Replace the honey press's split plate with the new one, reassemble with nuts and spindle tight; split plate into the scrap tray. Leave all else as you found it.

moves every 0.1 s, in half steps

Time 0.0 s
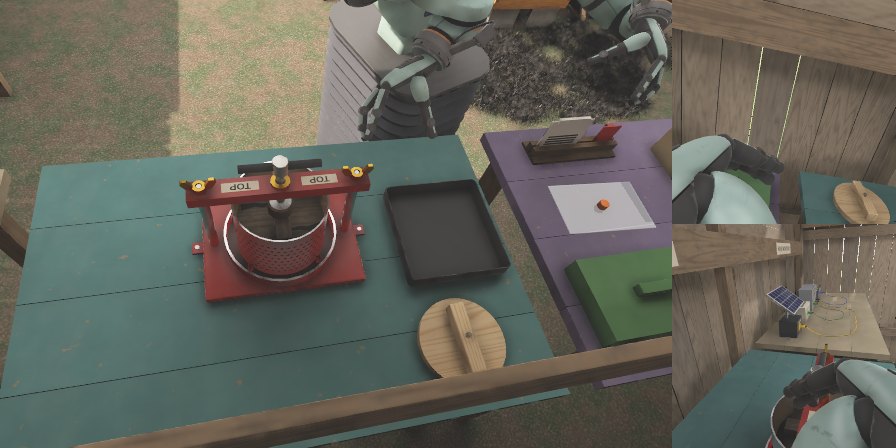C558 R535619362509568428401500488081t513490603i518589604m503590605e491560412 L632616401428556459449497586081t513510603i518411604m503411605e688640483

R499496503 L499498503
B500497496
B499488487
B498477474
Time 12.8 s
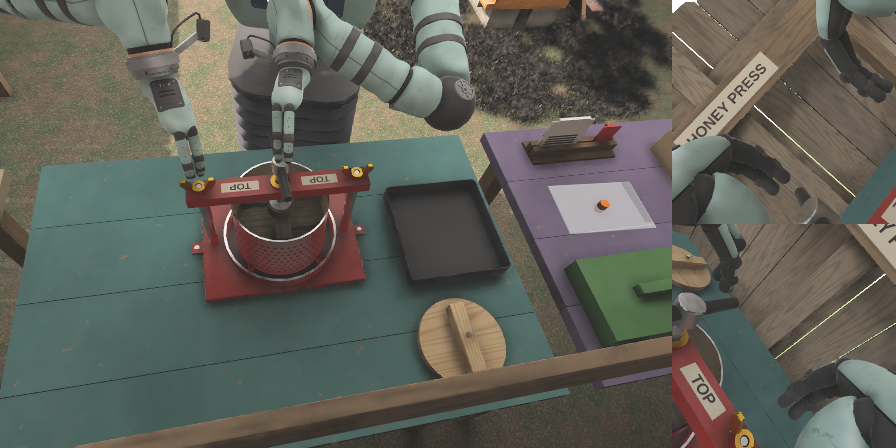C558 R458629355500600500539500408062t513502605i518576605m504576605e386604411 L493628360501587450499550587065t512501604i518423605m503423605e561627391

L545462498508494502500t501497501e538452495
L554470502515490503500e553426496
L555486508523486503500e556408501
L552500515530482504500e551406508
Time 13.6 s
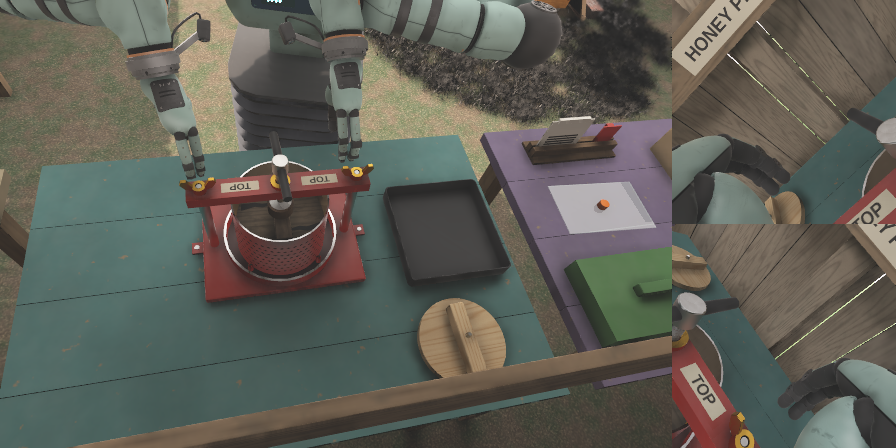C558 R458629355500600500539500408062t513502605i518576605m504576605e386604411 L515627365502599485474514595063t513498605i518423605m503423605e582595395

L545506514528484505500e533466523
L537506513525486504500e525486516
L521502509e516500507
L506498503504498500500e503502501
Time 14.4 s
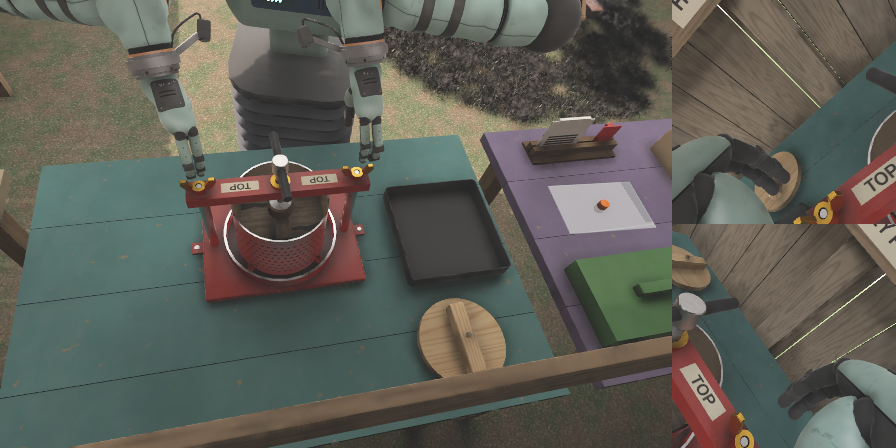C558 R458629354500600499539500408062t513502605i518576605m504576605e386604412 L521629367500600500466500594062t513498605i518423605m503423605e587590398

R512522468t500503499i500495500m500495500 L509524467t500496500i500505500m500505500
R513534465m500496500 L509536463t500496500
R507542471500500500500t500503500 L506544469t500499500i500501500m500501500
R501540486t500503500i500497500m500498500 L500540484t500491500i500506500m500503500
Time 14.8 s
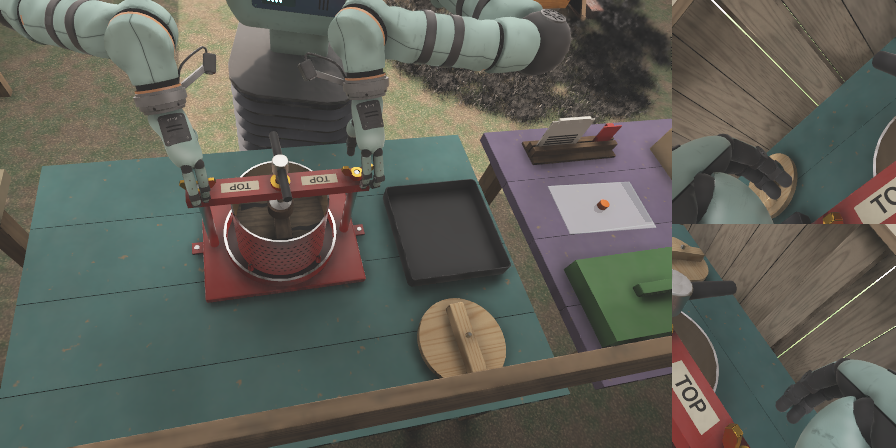C558 R460638347500600500539500408054t513505604i518572605m504572605e390609408 L523638359500600501466499594055t513495605i518428605m504427605e588599397

R496532497t500502500i500499500m500499500 L495532496t499498500i500501500m500501500e494536494
R489516497i500501500 L489516497t500494500i500504500m500503500e489524492
R485502490i500501500 L485502490t500502500i500498500m500499500e481514490
R486496483 L488496484m500499500e483512491
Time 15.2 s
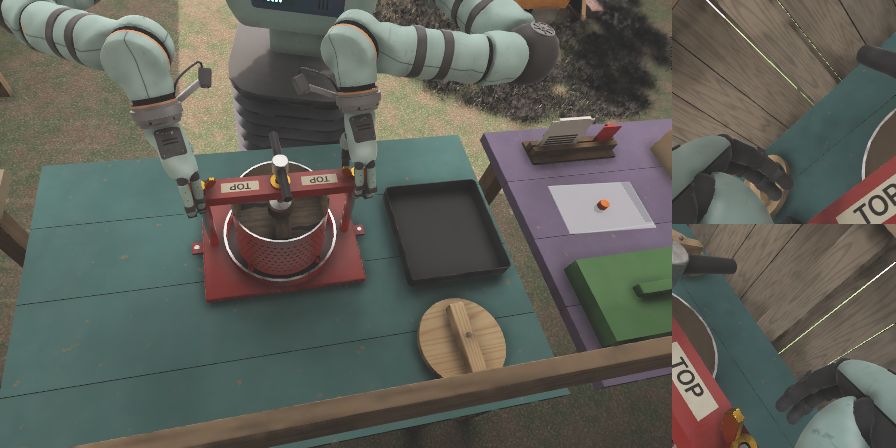C558 R458641345500600500539500408052t513507604i518571605m504571605e390612409 L520641357500600500466500594049t513491605i518430605m504429605e586604396

R492496482 L495498482m500499500e487512493
R499498482 L499498482e491512496
R505496481t499501500 L504496482e494512497
R508498482 L508498482
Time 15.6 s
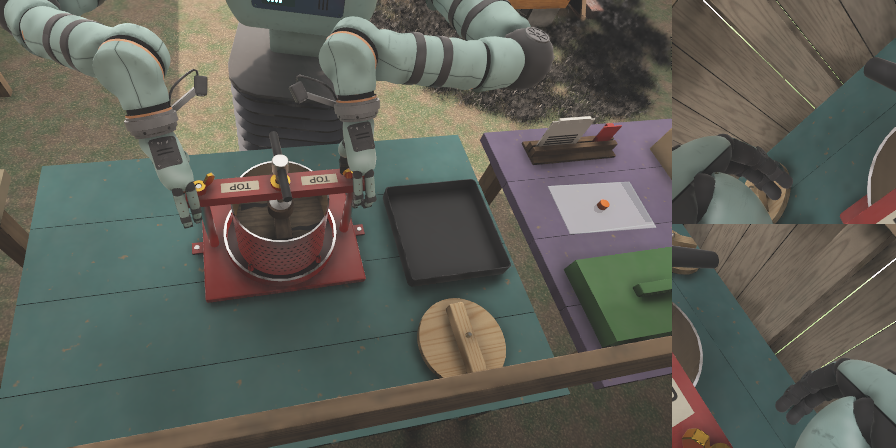C558 R458641341500600500539500408054t513504604i518571605m504571605e392613407 L520641353500600500466500594054t512495605i518429605m504428605e584606395

R513498481t498503500 L513498481t500497500
R521496481t499504500 L521496481
R532496487 L532496487t500496500
R544496501t501505501 L544496501t500495500
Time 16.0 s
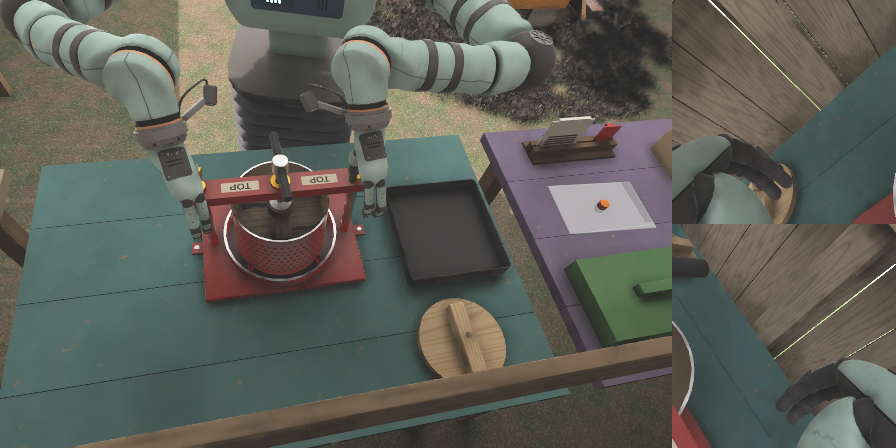C558 R462641337500600500539500408054t511505604i518571605m504571605e396613404 L525641349500600500466500594054t514495605i518429605m504428605e587607396

R551494517 L551496517
R539494540t503504501 L538496538
R515496556 L515496556t497498499
R483496555t504500500 L483496555t496501499
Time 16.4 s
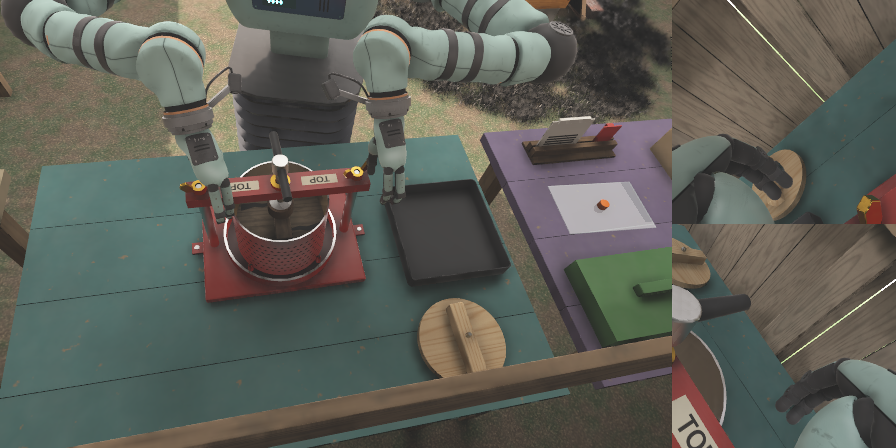C558 R468641345500600500539500408047t512512605i518571605m504571605e397612404 L531641357500600500466500594047t514488604i518429605m504428605e595605400

R457496542t503498500 L456496541e470490483
R443498513t502496500 L443496513t498505500e450496473
R445498483t500495499 L444496486t500505500e445504471
R463498459t498495499 L462498462t501505501e458516478
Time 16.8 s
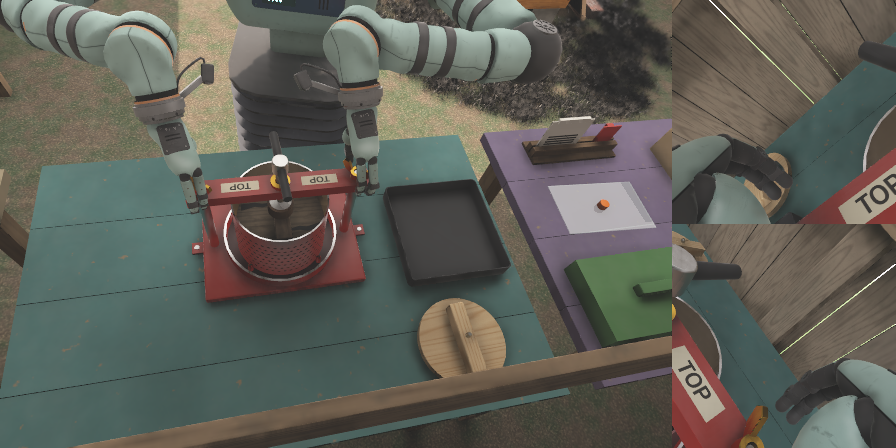C558 R458641346500600500539500408051t517508605i518571605m504571605e389612409 L520641358500600500466500594052t509493604i518429605m504428605e586603396

R488498445t496496499 L489498447t503503501e474524487
R518498451t496499500 L520498450t504500501
R545496466t496502500 L544498464t504497500
R556494494 L556496494t503495500
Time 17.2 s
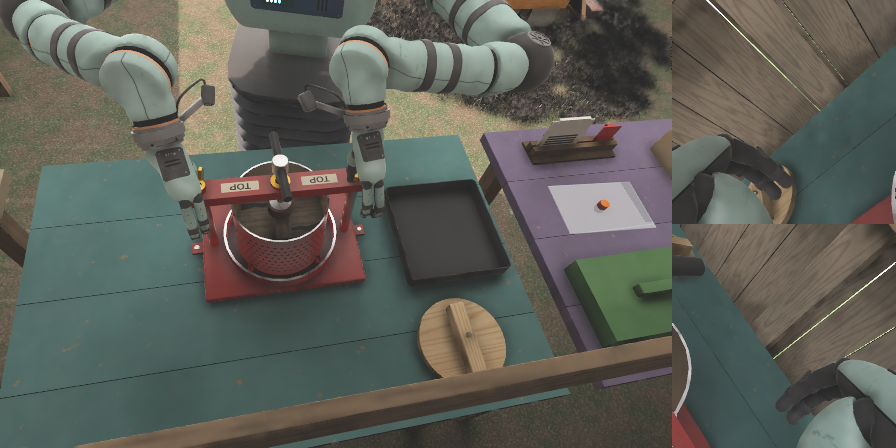C558 R462641336500600501539501408056t511503604i518571605m504571605e396612404 L525641348500600501466499594056t514497604i518429605m504428605e586608396

R556494522t500505500 L556496522t501494500
R538496547 L537496546t499495500
R513496559t503504501 L513496557t496497500
R482496554t504501501 L482496554t495499500
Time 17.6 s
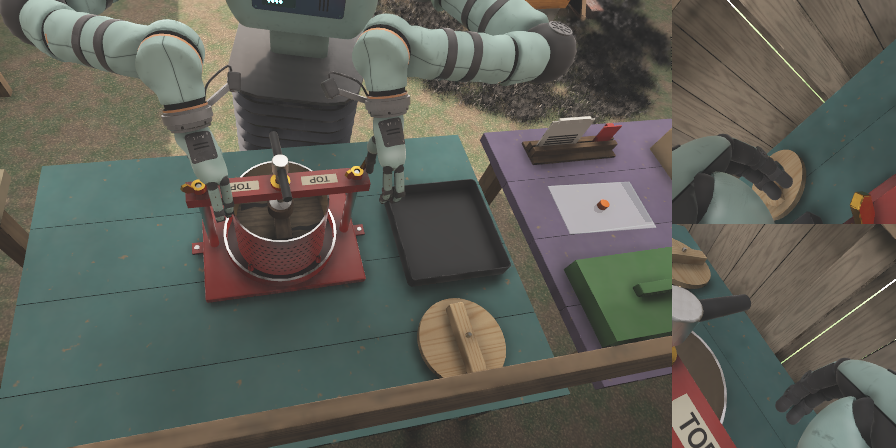C558 R468641346500600499539500408049t511510604i518571605m504571605e397611404 L531641357500600500466500594048t514489604i518429605m504428605e594605400

R457496538 L458496540
R444498511t502497500 L444496511t498503500e450494473
R445498483t501496500 L443496484t500504500e445506471
R463498459t499496500 L462496462t501504500e458518478
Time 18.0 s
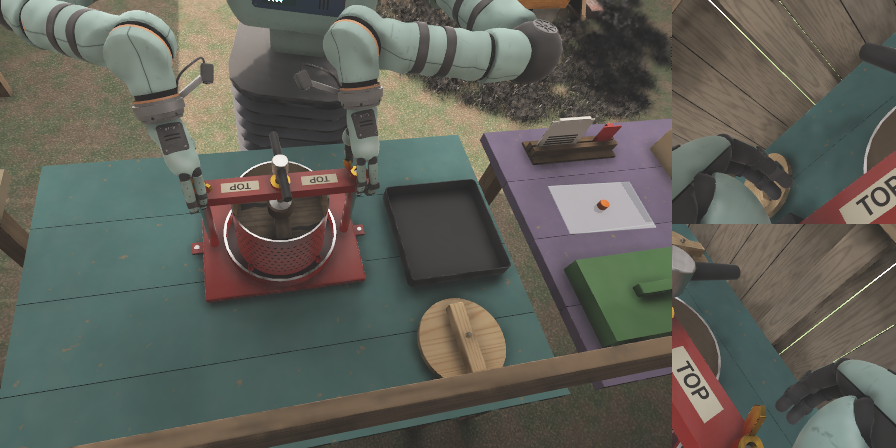C558 R458640346500600500539500408051t516508605i518571605m504571605e389611409 L520640358500600500466500594052t509493604i518429605m504428605e586603396

R490498446t497497500 L489496449t503502500e477526488
R521498452t496499500 L521498452
R545496466t496502500 L544498464t503498500
R557496495 L558498493t502497500
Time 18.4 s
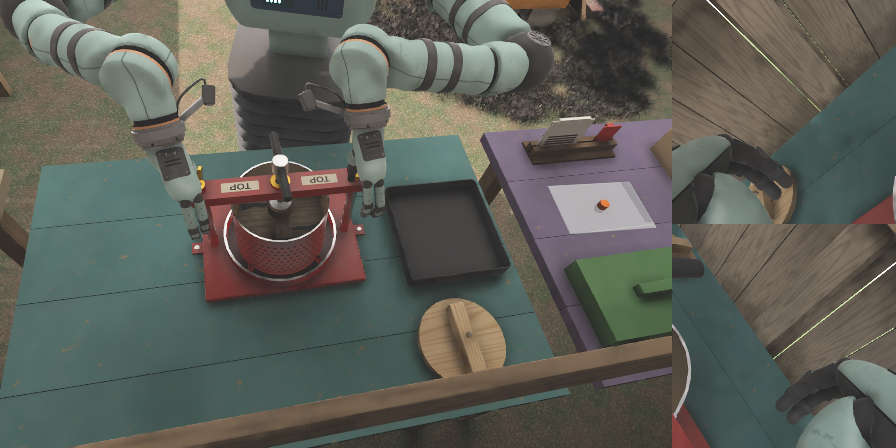C558 R462641336500600501539501408056t511503604i518571605m504571605e396612404 L525641348500600501466499594055t514496604i518429605m504428605e586608396

R555494524t500504500 L556496522t501496500
R535494547t502505500 L535494547t499496501
R512494558t504504500 L510496559
R479496553t504501500 L482496554t496499500
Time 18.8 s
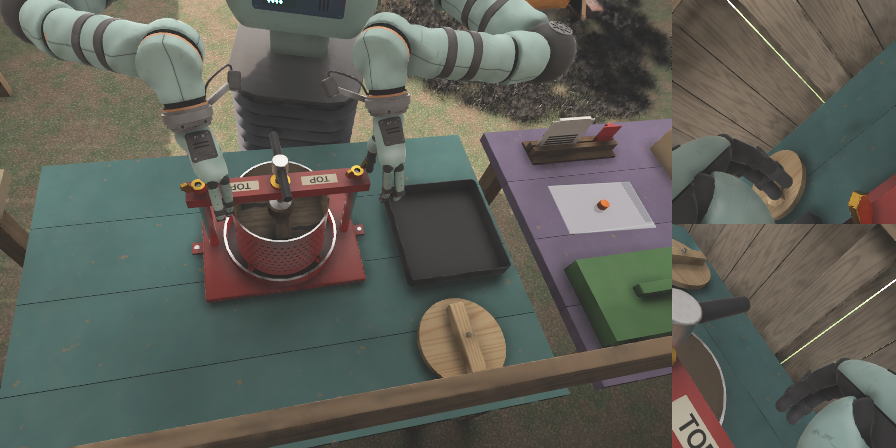C558 R468640346500600499539500408048t511511604i518571605m504571605e397611404 L531640357500600500466500594048t515490605i518429605m504428605e594605400

R455496539t504498500 L458496540t496502500e470490483
R444498511 L444496511t498503500e450496473
R445498480t501496500 L443498484t500504500e445502471
R464498456t498496500 L463498459t501504500e458516478
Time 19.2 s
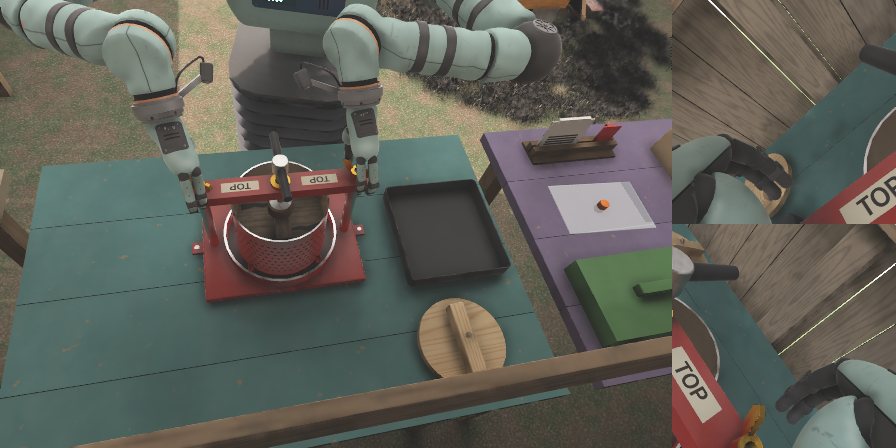C558 R458640346500600500539500408052t517507604i518571605m504571605e389611409 L520640358500600500466500594052t510493605i518429605m504428605e586603396

R490498446 L490496446t503502500e477526488
R524498452t496500500 L523496451e503526501
R548496466t496502500 L546498467t503498500e525520511
R558494497t498504500 L557498495t502497500e539512520
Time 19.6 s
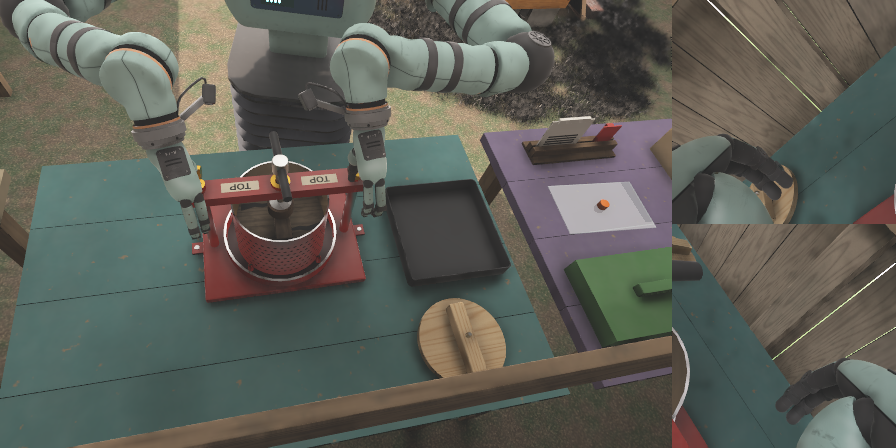C558 R463640336500600500539500408055t511504604i518571605m504571605e397612404 L525640348500600501466499594055t514496605i518429605m504428605e586608396

R553494525 L554496522t500496499e546504525
R534494548t502504500 L535494547t499496499e538494522
R510496559t503503500 L512496558t497497500
R479496553t504500500 L481496552t496500500
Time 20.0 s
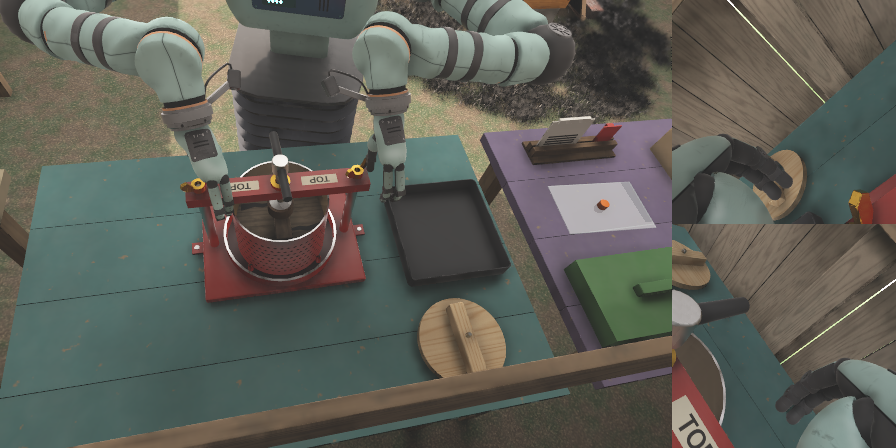C558 R468640346500600500539500408049t511510604i518571605m504571605e397611404 L531640357500600500466500594048t514490604i518429605m504428605e594606400

R454496537 L455496539t496502500
R442498507t502497500 L444496511t498503500
R445498480t500496500 L445496483t500504500
R467498457 L463498459
